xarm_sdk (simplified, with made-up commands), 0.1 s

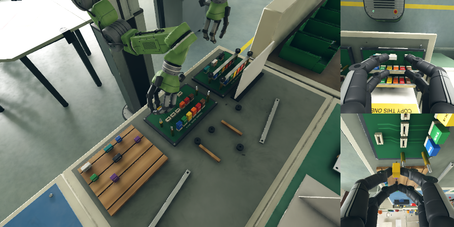R 473 -278 964, 0 -54 -84, 100 -1 0, 9, tips 19 -13 146, 18 11 146, -18 6 143, -18 -5 144. L 408 150 1013, 0 0 -100, 0 100 0, 32, tips 18 24 147, 18 -24 147, -18 -24 147, -18 24 147. Base. Camera 799 -498 1492, -43 37 -82, 72 69 -7
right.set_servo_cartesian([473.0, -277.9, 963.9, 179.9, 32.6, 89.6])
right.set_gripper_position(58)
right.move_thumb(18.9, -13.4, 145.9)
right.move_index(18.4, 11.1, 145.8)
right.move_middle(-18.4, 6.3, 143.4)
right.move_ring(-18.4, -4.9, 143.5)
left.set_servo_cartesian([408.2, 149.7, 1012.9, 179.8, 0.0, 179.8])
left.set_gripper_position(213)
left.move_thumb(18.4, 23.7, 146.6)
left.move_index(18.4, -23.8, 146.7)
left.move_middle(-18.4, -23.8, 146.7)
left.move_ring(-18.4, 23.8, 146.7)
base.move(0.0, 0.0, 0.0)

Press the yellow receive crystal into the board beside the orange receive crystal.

right.set_servo_cartesian([485.6, -224.7, 958.1, 180.0, 32.1, 89.6])
right.set_gripper_position(0)
right.move_thumb(18.9, -4.4, 141.9)
right.move_index(18.4, -1.9, 140.8)
right.move_middle(-18.4, 0.3, 140.4)
right.move_ring(-18.4, 2.1, 140.5)
left.set_servo_cartesian([408.2, 149.8, 1012.9, 179.8, 0.0, 179.8])
left.set_gripper_position(208)
left.move_thumb(18.4, 24.4, 146.1)
left.move_index(18.4, -23.7, 146.2)
left.move_middle(-18.4, -23.7, 146.2)
left.move_ring(-18.4, 23.7, 146.2)
